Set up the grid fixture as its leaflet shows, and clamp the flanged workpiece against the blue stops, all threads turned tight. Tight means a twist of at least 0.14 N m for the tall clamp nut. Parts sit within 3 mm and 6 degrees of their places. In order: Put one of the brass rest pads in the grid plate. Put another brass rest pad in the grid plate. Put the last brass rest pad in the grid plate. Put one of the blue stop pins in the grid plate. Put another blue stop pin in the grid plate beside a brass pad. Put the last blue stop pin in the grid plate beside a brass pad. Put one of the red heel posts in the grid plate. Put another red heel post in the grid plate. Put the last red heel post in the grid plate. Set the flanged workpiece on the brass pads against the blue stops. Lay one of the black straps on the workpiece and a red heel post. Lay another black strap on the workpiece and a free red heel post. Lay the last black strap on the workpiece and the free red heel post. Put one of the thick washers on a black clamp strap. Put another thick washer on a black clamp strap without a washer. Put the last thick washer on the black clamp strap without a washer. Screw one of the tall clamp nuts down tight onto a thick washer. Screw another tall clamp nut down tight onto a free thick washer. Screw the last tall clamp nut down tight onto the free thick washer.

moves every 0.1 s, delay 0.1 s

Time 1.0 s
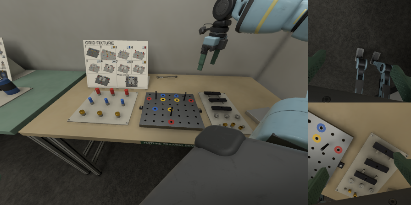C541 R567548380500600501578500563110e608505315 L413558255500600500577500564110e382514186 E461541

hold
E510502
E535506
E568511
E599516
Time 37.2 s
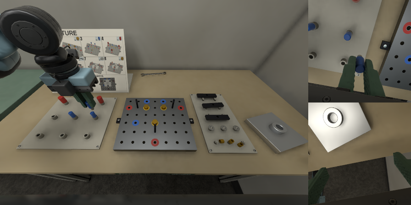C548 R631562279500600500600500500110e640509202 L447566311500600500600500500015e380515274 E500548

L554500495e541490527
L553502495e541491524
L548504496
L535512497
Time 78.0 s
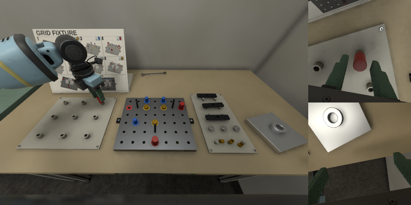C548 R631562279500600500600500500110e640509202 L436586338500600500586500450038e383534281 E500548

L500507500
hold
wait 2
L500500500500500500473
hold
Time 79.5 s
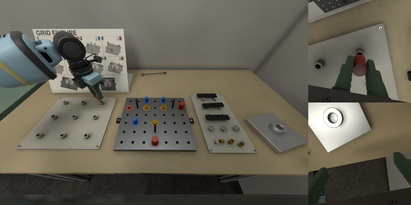C548 R631562279500600500600500500110e640509202 L436581337500600500587500450021e383533281 E500548

L508461497
L520469494
L535482491
L546493488e523492515
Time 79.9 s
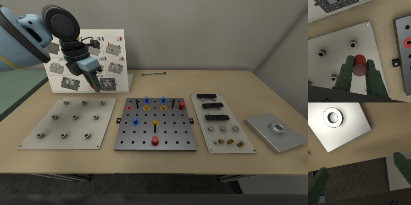C548 R631562279500600500600500500110e640509203 L442567336500600500587500450021e386527283 E500548

L550498487e526493516
L548501487e526495515
L545505488e526497514
L534511490
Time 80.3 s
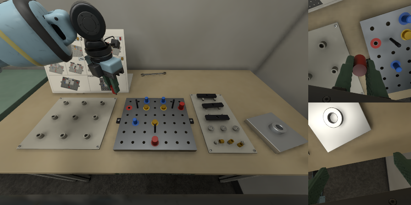C548 R631562279500600500600500500110e639509202 L463566330500600500587501450021e397523289 E500548

L521517494
L510522498
L503524500
L500524500
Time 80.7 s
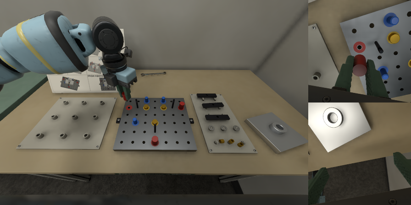C548 R631562279500600500600500500110e640509202 L471574328500600500587500450021e403526293 E500548

L499522500
L500515500
L500506500
hold
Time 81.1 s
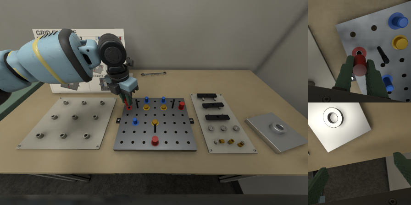C548 R631562279500600500600500500110e640509202 L471582328500600500586500450021e402531293 E500548

hold
L500502501
L500505502
L500506501
L500506501
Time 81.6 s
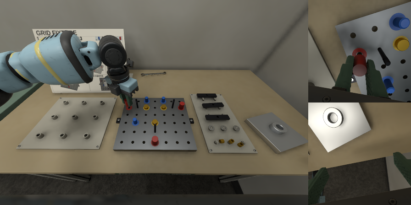C548 R631562279500600500600500500110e640509202 L471583328500600500587500450021e402531293 E500548

L500507500
L500507500
L500508500
L500508500
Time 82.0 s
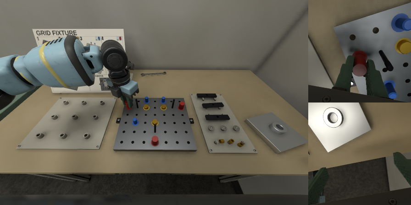C548 R631562279500600500600500500110e640509202 L471586329500600500586500450021e402533294 E500548

L500505500
hold
hold
R510498495500500500462 L500501500500500500510
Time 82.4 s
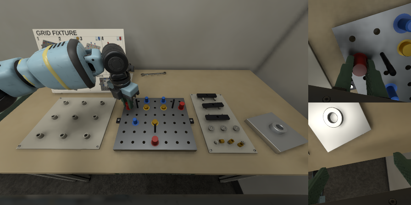C548 R631562279500600500600500500110e639509202 L471588329500600500586500450021e402534294 E500548

R519497492500501500500 L500499500500500500508
R515500499500508500500 L500489500e499492499
R503506512500516500500 L500477500e501484499
R488511525500520500500 L499467500
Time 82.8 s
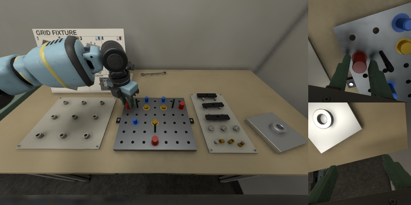C548 R637561278500600500600500491072e639508201 L471585329500600500586500450031e402532294 E500548

R477513533500520499500 L499463500
R475513531499517500500 L493469498
R479510525500514500500 L488477496
R482509522501512500500 L485481494
